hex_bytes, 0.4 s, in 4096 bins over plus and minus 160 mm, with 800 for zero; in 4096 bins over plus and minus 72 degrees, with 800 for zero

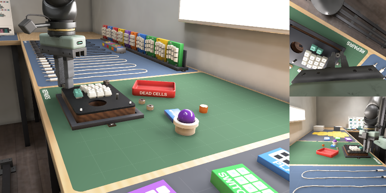R -197 191 624, 0 100 0, -87 0 49, 15. Base. Camera 235, 1 34 94, 100 -3 0

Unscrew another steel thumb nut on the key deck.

7F78097FD7FA80123FFF7800800800
